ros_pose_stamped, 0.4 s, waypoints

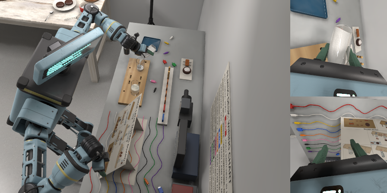R 390 -365 235, 13 2 -99, -25 97 -1, 72. L 480 522 116, 62 33 -71, 78 -39 49, 56. Base. Camera 629 -853 1492, -7 59 -80, 99 15 2
right_pose: {position: {x: 0.3900, y: -0.3654, z: 0.2354}, orientation: {x: -0.128, y: 0.990, z: 0.003, w: 0.066}}
right_gripper: {position: 0.0720}
left_pose: {position: {x: 0.4805, y: 0.5215, z: 0.1163}, orientation: {x: 0.744, y: 0.548, z: 0.377, w: 0.053}}
left_gripper: {position: 0.0556}
base: {forward: 0.0000, left: 0.0000, turn_left: 0.000}

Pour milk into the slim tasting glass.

right_pose: {position: {x: 0.3897, y: -0.3654, z: 0.2358}, orientation: {x: -0.127, y: 0.990, z: 0.007, w: 0.065}}
left_pose: {position: {x: 0.4806, y: 0.5206, z: 0.1200}, orientation: {x: 0.741, y: 0.542, z: 0.394, w: 0.046}}
left_gripper: {position: 0.0467}
base: {forward: 0.0002, left: -0.0007, turn_left: 0.000}
